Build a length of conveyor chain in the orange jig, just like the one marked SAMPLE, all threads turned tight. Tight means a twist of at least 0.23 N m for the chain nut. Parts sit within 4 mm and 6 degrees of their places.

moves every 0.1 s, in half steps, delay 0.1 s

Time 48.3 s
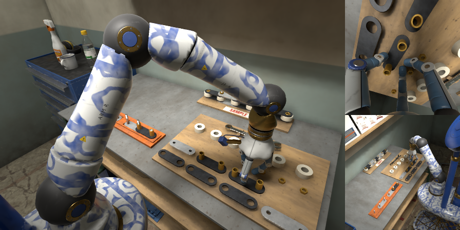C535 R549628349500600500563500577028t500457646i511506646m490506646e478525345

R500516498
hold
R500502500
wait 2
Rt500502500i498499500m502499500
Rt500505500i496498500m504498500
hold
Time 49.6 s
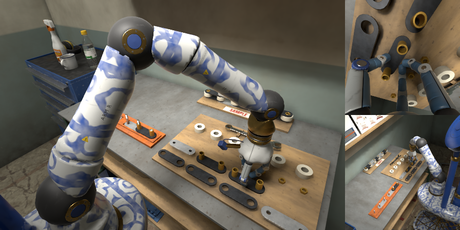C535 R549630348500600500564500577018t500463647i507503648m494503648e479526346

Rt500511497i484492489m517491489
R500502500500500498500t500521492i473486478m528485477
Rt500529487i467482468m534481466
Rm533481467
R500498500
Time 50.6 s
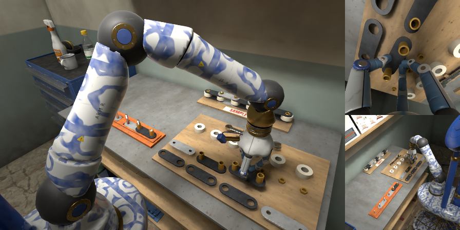C535 R547620350501600500564499577015t500465646i505503646m496503647e473521343

R439438547500500502500
R423460558
R418478563e440476492
R416490567
R414498568
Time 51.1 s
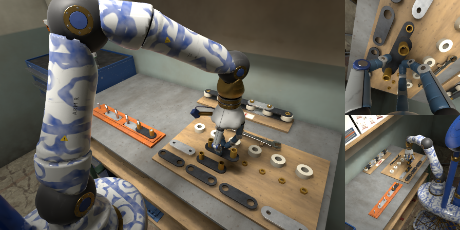C535 R526610365501600500564499577015t500465646i505503646m496503647e456513339

R414500566
R414500568
R414498568
R416498565
R416498565
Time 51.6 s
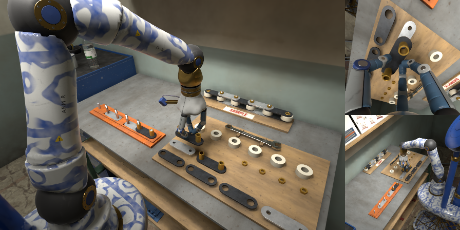C535 R502610383501600500564499577015t500465646i505503646m496503647e446510336

R416500565
R414500566
R414498566
R416498565e474506523
R416498565e473510529
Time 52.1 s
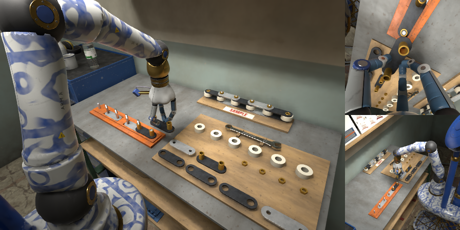C535 R478610401501600500564500577015t500465646i505503646m496503647e439511339

R416498567e475512529
R416498565500500502500e475514531
R416498565e473514533
R416498565
R416500565
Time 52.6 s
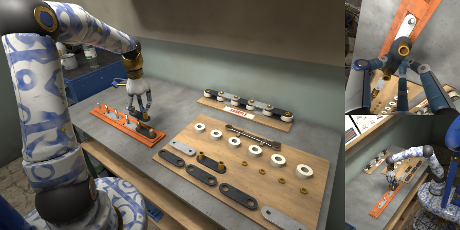C535 R455610419501600499564500577015t500465646i505503646m496503647e431515348

R418500563
R425502558
R438506549
R457512534
R477516518
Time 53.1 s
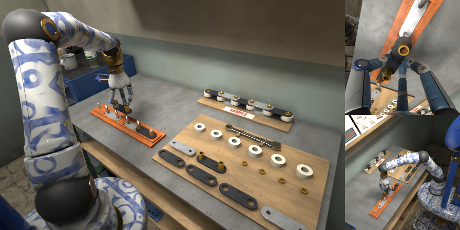C535 R436612433501600499564500577015t500465646i505503646m496503647e425521358

R491510508
hold
hold
hold
hold
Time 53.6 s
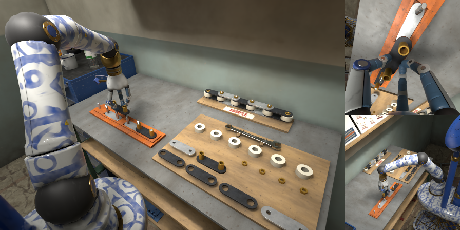C535 R435614434500600500564500577015t500465646i505503646m496503647e424522359

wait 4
R498504498502498500500
R496508499
R498508498
R500508498
R500506498
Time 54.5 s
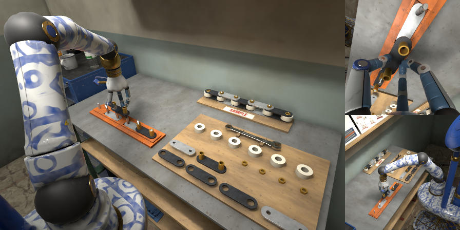C535 R434615434501600501563499578015t500465646i505503646m496503647e424522359

R500504500
hold
hold
hold
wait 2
R500506500
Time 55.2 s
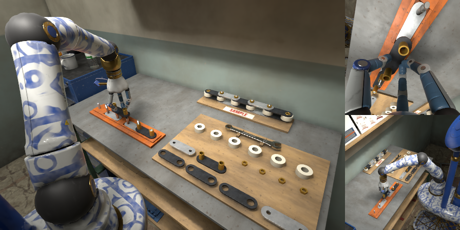C535 R434616434501600501563499578015t500465646i505503646m496503647e424522359

R500518500
R500528500
R500534500
R500534498
R500546500
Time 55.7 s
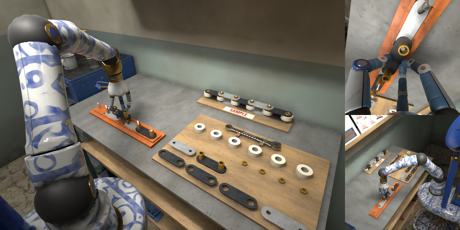C535 R434621434500600501563499578015t500465645i505503646m496503647e424523361

R500552500i468481469
R500554500t500528490e486516513
R498522500m532482469
R498502498
hold
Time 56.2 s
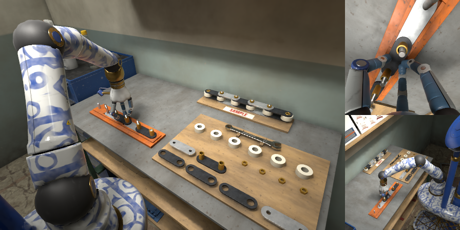C535 R434628434500600500563500578015t500464645i505502646m496502646e423526363

hold
Rt500494500i501501499m500500497
Rt500490500i505503500m494504500
Rt500487500
Rt500493501i503503501
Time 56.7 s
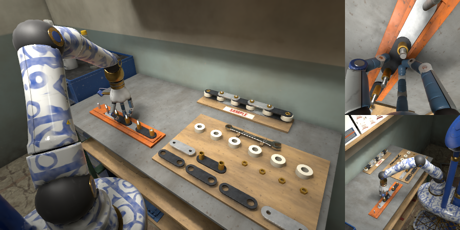C535 R434628434500600500563500578026t500456645i508504646m492504646e422526363

Rt500501501
hold
R500500500
hold
hold
R502480500
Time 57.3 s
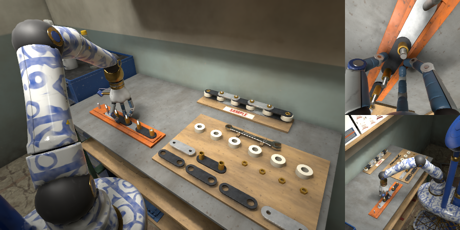C535 R434628434500600501563499578028t500457646i510505647m490506646e422526363

R506458497
R518442485
R532436474
R554446458
R570464447
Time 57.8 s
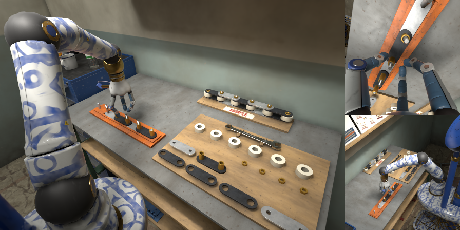C535 R439615430501600501563499578028t500457646i510505647m490506646e427519354

R577480442
R581490439
R581496439
R581500439
R581500439
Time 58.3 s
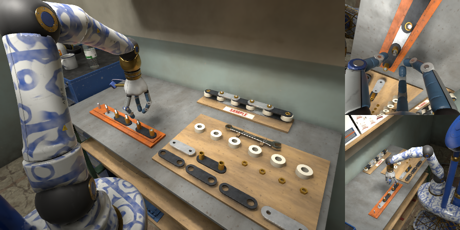C535 R461611414500600501563499578028t500457646i510505647m490506646e435513344

R580500437
R581500439
R581500439
R581500439
R581500439498500500500e516500497
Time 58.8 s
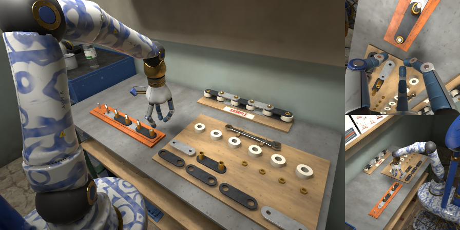C535 R484611398500600501563499578028t500457646i510505647m490506646e442510338

R581500439
R579500442
R581502439
R581506439
R579512440
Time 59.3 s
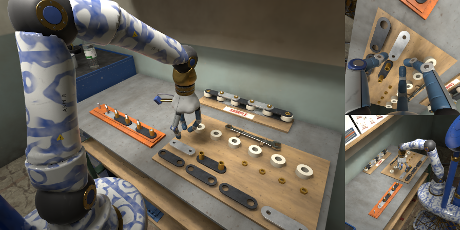C535 R507612381499600501563500578028t500457646i510505647m490506646e449512339

R575518442
R565528452
R551534465
R529532479
R512526490
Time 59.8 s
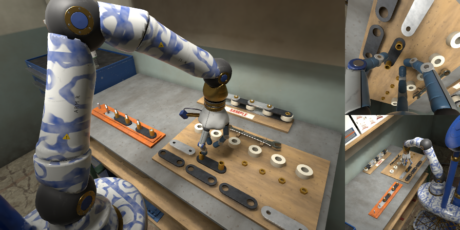C535 R524619369499600500563500578028t500457646i510505647m490506646e459516343

R504516497
R500504500500500498500
hold
hold
R500500500
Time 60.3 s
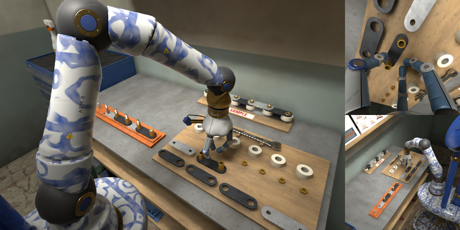C535 R525621368500600500563500578028t500457646i510505647m490506646e459516344

hold
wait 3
R500512498
R500526498
R500534498
R500532500
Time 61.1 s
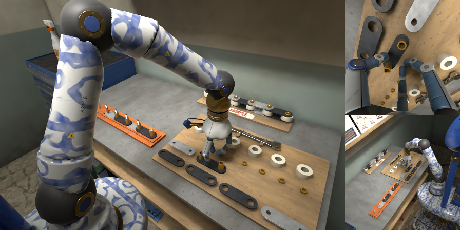C535 R525626368500600500563500578028t500457646i510505647m490506646e461517346

R500524500
R500516500
hold
R500502500
Rt500500501
Rt500501501
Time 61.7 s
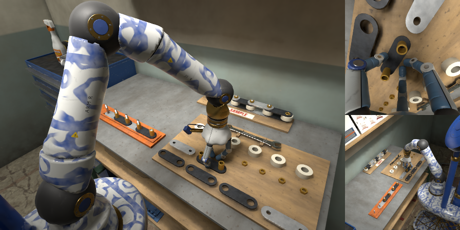C535 R525630368500600500563500578028t500457647i510505647m490506646e463519347

Rt500502500i498499500m502499500
Rt500505500i496498500m504498500
R500500500t500505500i496498500
Ri495498500m504497500
Rt500505500i496498500m504497500
Rt500505500
Rt500505500
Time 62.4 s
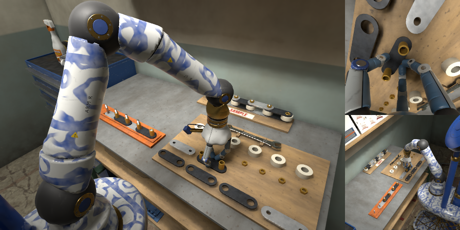C535 R525630368500600500563500578019t500462647i506503648m493503648e462519347

R500502500t500506500
Rt500506500
Rt500503500
Rt500511497i484491490m516492490
R500502502t500522491i472484477m528485477
R500490502t500531486i464480465m535480466
R498472502
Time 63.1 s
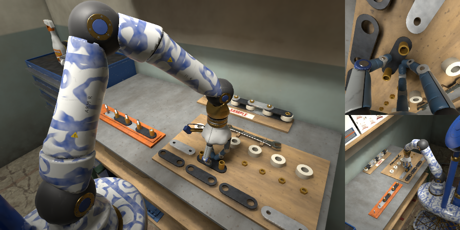C535 R525629368500600500563500578015t500465647i505503648m495503647e462518347

R492448503
R484432511e466480480
R462430529
R441440545
R428458555
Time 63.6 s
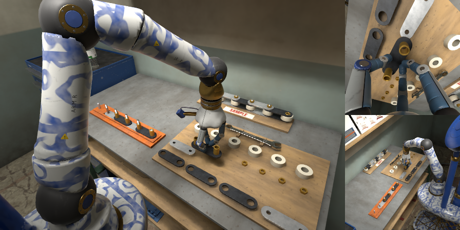C535 R517613374501600500563499578015t500466647i505504648m495504647e452512340

R421476562
R420490565
R418496563
R418498563
R416500565500500502500
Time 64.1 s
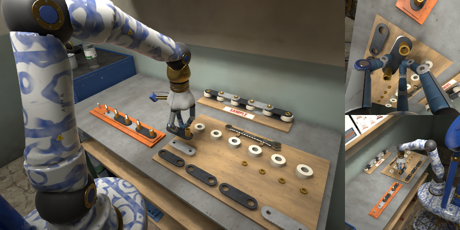C535 R496610389501600500563499578015t500466647i505504648m495504647e445510337

R418500565
R418498563
R418498563
R418498563e471510529
R418498565
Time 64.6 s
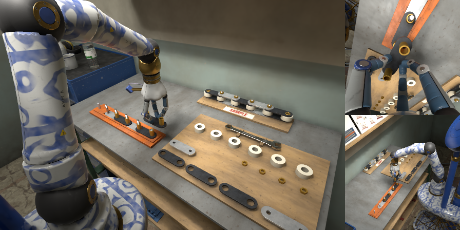C535 R471610408501600500563500578015t500466647i505504648m495504647e437512343

R416498565500498502500
R418498563
R420498563
R418498565
R418498565
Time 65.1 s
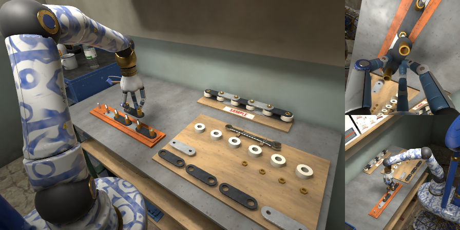C535 R447610426500600499563500578015t500466647i505504648m495504647e429517352

R418500563
R418498563
R418498563
R418498563e463544545
R418498563
